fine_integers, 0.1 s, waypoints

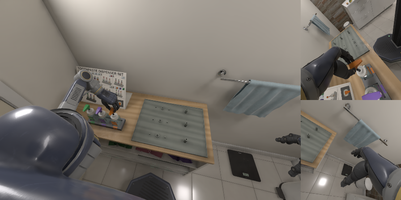R 411 -359 335, 0 0 -100, 100 9 0, 96, tips 15 -12 123, 21 106 124, 4 106 125, -13 107 122, -28 104 102. L 356 420 204, -5 -1 -100, -23 97 0, 17, tips 15 -30 124, 24 -62 125, 6 -61 125, -10 -43 56, -22 -42 50. Base. Head 26 50. Camera 102 35 772, 58 28 -77, 44 -90 0
41125,-35942,33511,21215,23169,-7,9600,1497,-1198,12308,2110,10566,12424,396,10619,12530,-1253,10669,12162,-2814,10436,10223,35626,42042,20376,3549,-30732,145,1661,1499,-2994,12399,2365,-6178,12541,551,-6133,12544,-993,-4338,5560,-2194,-4188,5040,0,0,0,4553,8741

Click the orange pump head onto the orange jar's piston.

41136,-35972,33507,21246,23168,-84,9600,1493,-1193,12310,2113,10562,12425,394,10616,12531,-1256,10666,12164,-2816,10434,10224,35512,43121,20385,3533,-30702,60,222,1698,-4992,11737,2190,-5015,12147,523,-5086,12112,-1005,-4361,5548,-2158,-4189,5033,-1,-26,1,4592,8740
